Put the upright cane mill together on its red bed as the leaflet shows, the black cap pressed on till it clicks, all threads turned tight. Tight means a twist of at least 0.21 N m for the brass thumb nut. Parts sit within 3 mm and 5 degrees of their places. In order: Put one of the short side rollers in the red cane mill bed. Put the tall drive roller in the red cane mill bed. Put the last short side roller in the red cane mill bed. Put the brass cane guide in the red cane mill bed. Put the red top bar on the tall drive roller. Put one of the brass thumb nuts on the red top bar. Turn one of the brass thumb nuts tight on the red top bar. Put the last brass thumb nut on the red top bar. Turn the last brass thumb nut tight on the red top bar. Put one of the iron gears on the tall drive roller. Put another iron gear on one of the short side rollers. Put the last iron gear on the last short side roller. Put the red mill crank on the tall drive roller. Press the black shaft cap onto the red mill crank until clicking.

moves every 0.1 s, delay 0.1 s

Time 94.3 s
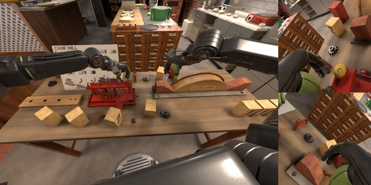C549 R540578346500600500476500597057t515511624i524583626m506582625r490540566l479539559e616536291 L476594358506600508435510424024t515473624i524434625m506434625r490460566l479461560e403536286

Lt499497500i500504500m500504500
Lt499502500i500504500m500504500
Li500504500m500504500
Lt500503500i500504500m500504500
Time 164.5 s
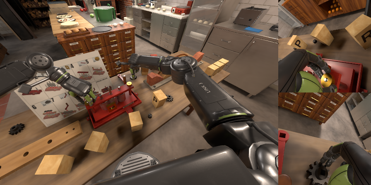C549 R486622402500600500491500600044t515517624i523576625m506577625r490540566l479539560e544555326 L436594315501600500402501522026t522475625i524432626m504435625r490457556l478458551e377552259

Lt494507500i499495500m502490501r500503504l501503504
Lt495502500m501496501r500501506l501501505
Rm500499500 Lm501500500
Lm500501500r500500502l500500503
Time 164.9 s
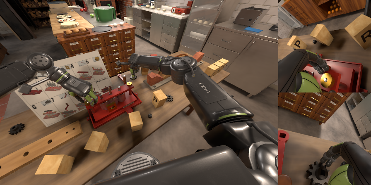C549 R486622402500600500491500600044t515517624i523576625m506577625r490540566l479539560e544555326 L436595315501600500402501522043t516483625i524425626m506424626r490460562l478461556e377552259

Rm501499500 Lr500500502
Lr500500502l500500502
L501498499500490501500r500500502
L501498499500469501500l501500501
Rm500501500 L500498499500454500500r500500501
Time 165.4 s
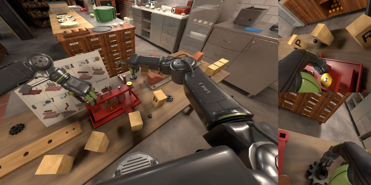C549 R486622402500600500491500600044t515517624i523576625m507576625r490540566l479539560e544555326 L436595315500600500401500517042t516482625i524425626m506425626r490460565l478461559e376552258

L500498499501452499500e486492465
L501498499501453499500
L502498499500456499500
L502498499500459499500
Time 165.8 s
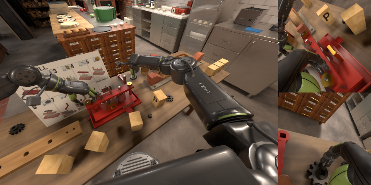C549 R486622402500600500491500600044t515517624i523576625m507576625r490540566l479539560e544555326 L436595315500600500414500449042t516482625i524425626m506425626r490460566l479461560e370549244

L502498499500460500500
L502498499500460500500
L502499499500463499500e503507511
L501498500501476499500
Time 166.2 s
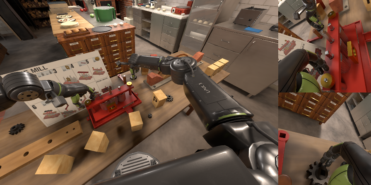C549 R486622402500600500491500600044t515517624i523576625m507576625r490540566l479539560e544555326 L436595315500600500459500409042t516482625i524425626m506425626r490460566l479461560e370548242

L501499500500491500500
hold
hold
Rm499500500
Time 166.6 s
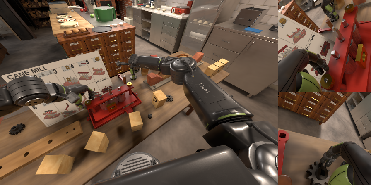C549 R486623402500600500491500600044t515517624i523576625m506576625r490540566l479539560e544555326 L436595315500600500479500402042t516482625i524425626m506425626r490460566l479461560e370550244

hold
Lt499494500i500506500m500505500
hold
Lt500494500i500506500m500506500
Lt500495500i500506500m500506500
Lt500495500i500506500m500506500
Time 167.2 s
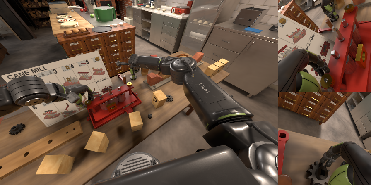C549 R486623402500600500491500600044t515517624i523576625m506576625r490540566l479539560e544555326 L436595315500600500479500402030t515476625i524431626m506431626r490460566l479461560e370550244

Lt500495500i500506500m500506500
Lt500498499i500502499m500501499
Lt501482495i499509497m500508497r500500499l500500499
Lt503466487i498516494m500515493r500500497l500500497
Lt505456478i497522491m499521489
Lm499520490r500500497l501500497
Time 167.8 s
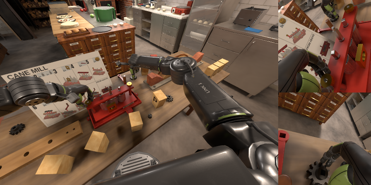C549 R486623402500600500491500600044t515517624i523576625m506576625r490540566l479539560e544555326 L436595315500600500479500402022t515472624i524436625m506435625r490460565l479461558e370550244

Li496523491m499521490r500500497l501499498
Lr500500497l501499498
L501498500r500500497l500500498
hold
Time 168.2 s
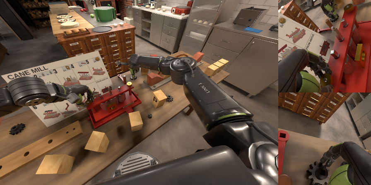C549 R486623402500600500491500600044t515517624i523576625m506576625r490540566l479539560e544555326 L436595315500600500479500402018t515470624i527439625m503436625r490460561l479460555e370550244

Lt506459479i493520492r500499497l500500498
L500498500
L500498500501506500500
L499498500501518501500i496522490m503522489r499499498l500499499
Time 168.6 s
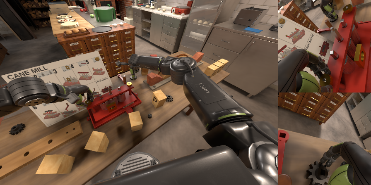C549 R486623402500600500491500600044t515517624i523576625m506576625r490540566l479539560e543555326 L436595315500600500478500403019t514470624i523437625m502435625r490459558l479460553e370550244

L499498500500526501500
L499499500500529500500
Rm501500500 L499499499501524500500t501458479i498522491m496521490r500498499l500499499
L499498499501512500500
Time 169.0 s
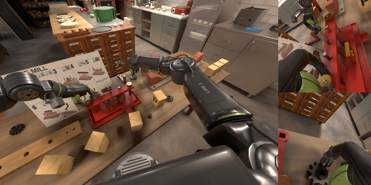C549 R486623402500600500491500600044t515517624i523576625m506576625r490540566l479539560e543555326 L436595315500600500443500417019t521471624i522438625m511435625r490458556l478459552e369551241

hold
hold
L498499500500517501500t497459479m497521490
L498499500500535501500
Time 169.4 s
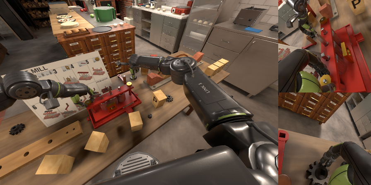C549 R486623402500600500491500600044t515517624i523576625m507576625r490540566l479539560e543555326 L436595314500600500436500423019t521470624i521437625m508435625r490457556l478458551e369551241

L498500501500544500500t494460480e507512521
L498500501500550500500
L499499502501541500500t488465481i499522491m502521490
L499498502501521500500t493468482m502519491
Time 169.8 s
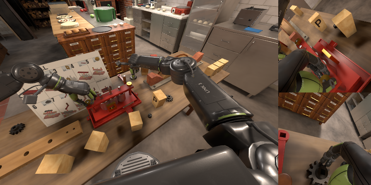C549 R486622402500600500491500600044t515517624i523576625m507576625r490540566l479539560e543555326 L436595314501600499402500479001t528455619i521440625m504438624r490457556l478458551e371555249

Lt493484490i499519492m499519491
Lt493484491i499519492
Lt493484490i499520492
L494499502500508500500t493483490m499518491
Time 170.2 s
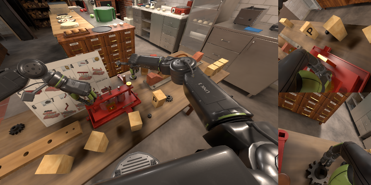C549 R486622402500600500491500600044t515517624i523576625m507576625r490540566l479539560e543555326 L437595314501600500400501490000t528446616i519443624m505443624r490457556l478458551e373556253

L494499502500525501500t493482489i499521491
L494500500500528501500t491480488i494522491m498519490
L494500499501515500500t490480488i494522490m496519490
L493499499i497523490
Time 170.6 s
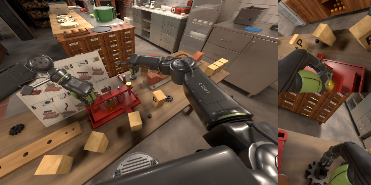C549 R486622402500600500491500600044t515517624i523576625m507576625r490540566l479539560e543555325 L437595314501600500402501520000t531444616i523444625m507445624r490457556l478458551e376557259

Rm499501501 L493499499500500501500t491481488m498518490
L493500500
Lt492481488i497524489
L492500500500491501500
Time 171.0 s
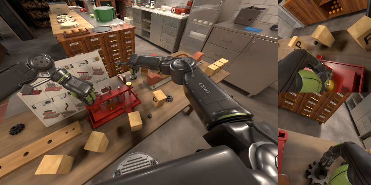C549 R486622402500600500491500600044t515517624i523576625m506576625r490540566l479539560e543555326 L437594314501600500402501521000t529444616i521444625m506446624r490457556l478458551e376557260

L492500499500477501500m498518489
Rm501500500 L492500499500480501500t491480487m498519489
hold
Lt490487492i496519493m498516491r500499498l500499498
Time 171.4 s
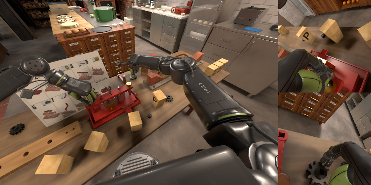C549 R486622402500600500491500600044t515517624i523576625m506577626r490540566l479539560e543555326 L437594315501600500400501500000t531444616i523444626m506445625r490457556l478458551e374557256

R499499499 L499500499500500500500t489495496i497515495m499513493
Lt489503500i501511497m499509496r500499498
Rm499500500 Lt491509502i505504500m499503499r499499498l500499498
L495499499t489514504i503501500m500499500r499499499l500500499
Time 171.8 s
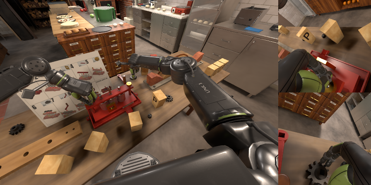C549 R486622402500600500491500600044t515517624i523576625m507576625r490540566l479539560e543555326 L438594314502600500400502501000t528447617i520446626m507447624r490456554l478457549e374557256

Li501501500r500501502l501501502
Rt500503500i500498500m500498500 Lt490512505r500501504l501502504
Rt500505500i500495500m500495500 L495496499t490515506i501500500m500497501r500501504
Rt500505500i500495500 L495492500t491524507i501490500m500488501r500502506l501502505
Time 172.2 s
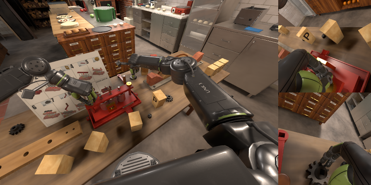C549 R486622402500600500491500600041t515519625i523575625m506575625r490540566l479539560e543555326 L438594314502600500400502500000t528449616i521444627m507446624r490457556l478458551e374557256

Rt500505500i500495500m500495500 L495488500501497501500t490532507i502481500m500480501r500503506l500501505
Rt500504500i500495500m500495500 L496488500500493502500t489532506i501482500m500482500r500502507l501502506
Rt500504500i500495500m500495500 L496491500500489501500t492523502i501488499
Rt500505500i500495500m500495500 L494494501500486501500t496508501l501501503
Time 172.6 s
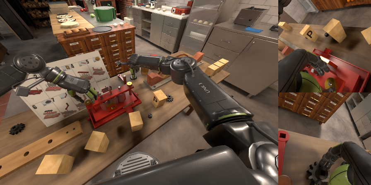C549 R487622402500600500491500600029t515524625i523569625m506568625r490540566l479539560e544555326 L437590315500600500400500493039t517480624i523426627m507426625r490460564l479461557e375555255

Rt500499500i500495500m500495500 L494497501500481500500t499500500i501499498r500500501
Rt500498500i500495500m500495500 L498499500500475500500l500500501
Ri500497500m500500499 L500499499500472500500
Rt501508499i500498499m500498499r500500499l500500499 L501498499500472500500e494493484
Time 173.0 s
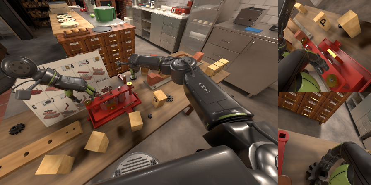C549 R486622402500600500491500600024t515524625i524563626m506563626r490540566l479539560e544555326 L435590315499600500408499461045t515484624i524424625m507424625r490460566l479461559e372554248

Rt501516497i499496498m500495498r500500497l500500497 L501498499500480500500
Rt502520494i499493497m500492497l501500497
Rt501518495i499492498r500500497
Ri499491497m500491496r500500497l501501497
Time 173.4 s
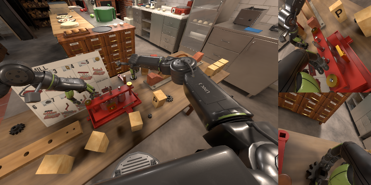C549 R486623402500600500491500600021t515528624i524564625m506564625r490540563l479539557e544555326 L435590315499600500419499441044t515483624i524424625m507424625r490460566l479461560e370552244

L502499499
Rm500491497r500500497l500500498 L503503498
Rr500500497l500500498 L504508497
L503511498
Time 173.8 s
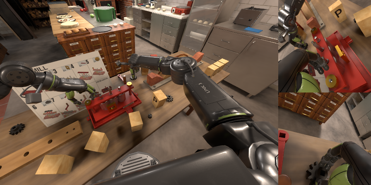C549 R486623402500600500491500600020t515528624i524563625m506563625r490540560l479540554e544555326 L435591315500600500419499441044t515483624i524424625m507424625r490460566l479461560e370553244

Rr500501498l500501498 L502512499
L501508499
hold
Ri499492498r500501499l500501499
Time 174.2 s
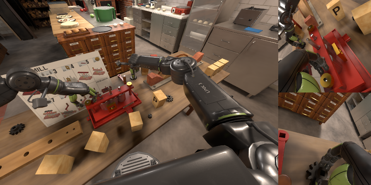C549 R486623402500600500491500600020t515528624i524563625m507563625r490541558l479541552e544555326 L436595315500600500419499441044t515483624i524424625m507424625r490460566l479461560e370554243

hold
Lt500498500i500502500m500502500
Rr499501499 Lt500496500i500504500m500505500
Li500504500
Lt500496500i500504500m500505500
Li500504500m500505500
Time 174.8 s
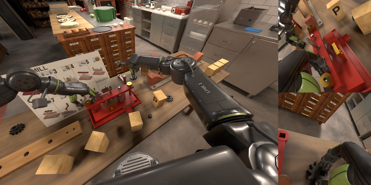C549 R486623402500600500491500600020t515528624i524563625m507563625r490542556l478542551e544555326 L436595315500600500419499441038t515480624i524427625m507428625r490460566l479461560e370554243

Lt500497500i500504500m500505500
Lt500497500i500504500m500505500
Lt500497500i500504500m499500500
Lt500497501i500504501
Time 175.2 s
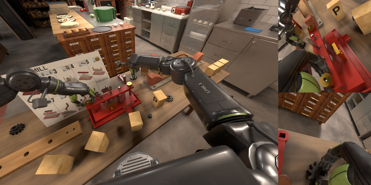C549 R486623402500600500491500600020t515528624i524563625m507563625r490542556l478542551e544555326 L436595315500600500419499441029t515477624i524432625m507433626r490460566l479461560e370554243

Lt500497500i500501500
Lt500496500i499499500
Lt500495500m501500500
Lt501492499i499506499m500504499
Lt502481494i499513496m500510496r500499498l500500498
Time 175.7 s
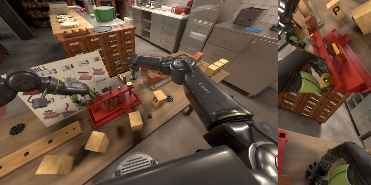C549 R487623402500600500491500600020t515528624i524563625m507563625r490542556l478542551e544555326 L435595314500600500419499441025t515473625i524432626m506432625r490460566l479461560e370554243

Lt503471488i498518494m499515494r500500497l501500497
Lt503469487i497518494m500515494r500500497
Lt504467486i497519494m500516493r500500497l501499497
Lt505463483i497521493m500518492r500500497
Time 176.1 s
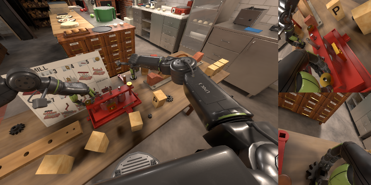C549 R487623402500600500491500600020t515528624i524563625m507563625r490542556l478542551e544555326 L436595314500600499419499442021t515471624i524435625m506434625r490460563l479461557e370554243

Lt505462482i497522492m499519492r500500497l500500498
Lt506461480m499519491r500500497l500500498
L502499499500514500500t506460480m499520491l500500498
L502499499500533501500t506460479i495522491r500499498l500499498
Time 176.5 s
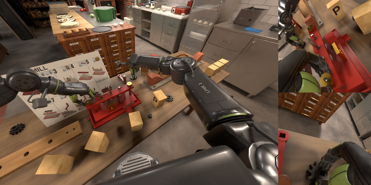C549 R487623402500600500491500600020t515528624i524563625m507563625r490542556l478542551e544555326 L435595315499600500418499443020t515470624i526436625m507435625r490460559l479460554e370554243

L502499499500533500500
Rt502518495m499491496r500501499 L503499498500517500500
L503499496500505500500t497460480m498516492r500499498l500499499
hold
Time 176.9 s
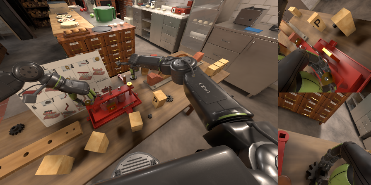C549 R486623402500600500491500600020t515528624i524563625m506563625r490542556l478542551e544555325 L435595315499600500403500475019t523470624i526435625m507438624r490459558l478459552e372556249

hold
L502499497500509500500t496460480r499498499l500499499
L502499497500522501500
L503499497500522501500t495461480e508501518
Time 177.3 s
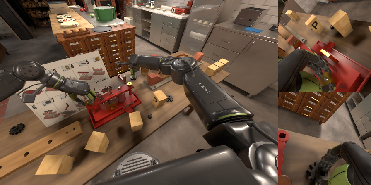C549 R487623402500600500491500600020t515528624i524563625m506563625r490543556l478542551e544555326 L435595315500600501401500484018t522469624i526435626m504438624r490457556l478458551e373556250

L503499498500512500500
Lt491462480i494523490
hold
hold
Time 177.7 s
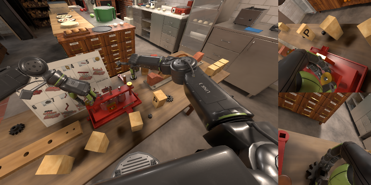C549 R487622402500600500491500600020t515528624i524563625m506563625r490543556l478542551e544555325 L435595315500600501400500498017t524468623i524435625m503438624r490457556l478458551e374557254

L502499498499507500500t489462480i497525490
L503499498499517500500
L503499497500517500500t487463480i495524490
Lt487462480i492520492m502516493
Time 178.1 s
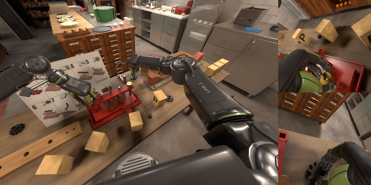C549 R487622402500600500491500600020t515528624i524563625m506563625r490543556l478542551e544555325 L435595315500600500401500512015t524468623i529437625m503438624r490457556l478458551e376557257

hold
hold
Lt492463481m501519490
Lt495482494i499510497m501509496
Lt500501500i500499500m500500501
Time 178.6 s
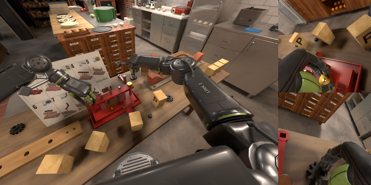C549 R487623402500600500491500600020t515528624i524563625m506563625r490543556l478542551e544555326 L435595314500600500401500516017t521469624i523437625m504436625r490457556l478458551e376558258

L502499501500501501500t500502500i500498500m500498500
Lt499503500i500496500m500495500
Lt496511500i500488500m500488500r500502502l501501502
Lt493514500i500486500m501489500r500501504l500501503
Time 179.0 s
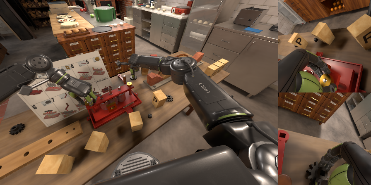C549 R486623402500600500491500600020t516528624i524563625m506563625r490543556l478542551e544555326 L436595314500600500401500517023t523472624i523434625m504433625r490457556l478458551e377557259

Lt493511500i500492500m502494500r500502507l500502503
Lt496503500i500499500l501502505
Lr500500504
Lt500498500r500500502l500500503
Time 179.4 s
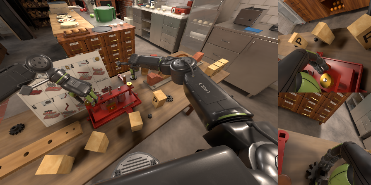C549 R486622402500600500491500600020t516528624i524563625m506563625r490543556l478542551e544555326 L436595315500600500401500517047t515485624i523423625m506423625r490459562l478460555e377557259

R501494499 L501491499r500500502l500500502
R501486499 L501479499
R501476499 L490475497500497500500r500500502l501500501e496488494
R501468499 L474480492500492500500l501500501e489488480
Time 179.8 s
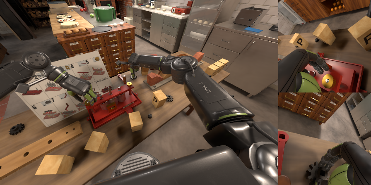C549 R486620402500600500491500600020t516528624i524563625m506563625r490543556l478542551e544554326 L435591314499600500401499517044t515483624i523424625m506424625r490459565l478461558e377556259

R501459498 L460488489500488500500r500501501
R501449498 L454495487500486500500
R500444499 L451498487500485500500
R501444499 L451499488500485500500
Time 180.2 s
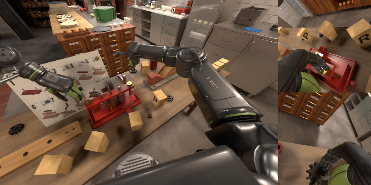C549 R487603402500600500491500600020t516528624i524563625m506563625r490543556l478542551e547545326 L420585311500600500400500501044t515483624i523424625m506424625r490460566l479461559e371552247

R499446495 L452499488500486501500
R497448488t500518495 L452499487500486501500
R493457477500495500500 L452499487500485501500e496497474
R490469467500488500500 L452499487500485501500e497495476
